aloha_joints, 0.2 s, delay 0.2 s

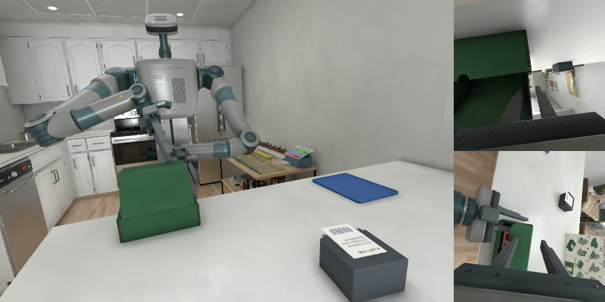R joints 58 35 -68 134 38 -91 -11, 562 -74 1150, 55 26 -79, 82 1 57, 60. L joints 39 15 -90 109 -40 -94 88, 596 -18 1054, 98 1 -20, -1 100 -1, 34. Torso joints 928. Base. Camera 1368 -119 1325, -93 30 -22, 32 95 -6
[0.675, 0.258, -1.570, 1.900, -0.704, -1.637, 1.538, 0.27, 1.012, 0.618, -1.190, 2.336, 0.670, -1.582, -0.184, 0.47, 0.928, 0.000, 0.000, 0.000]

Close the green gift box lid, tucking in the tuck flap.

[0.635, 0.257, -1.598, 1.989, -0.758, -1.718, 1.494, 0.27, 1.010, 0.618, -1.190, 2.336, 0.668, -1.581, -0.184, 0.47, 0.928, 0.000, 0.000, 0.000]
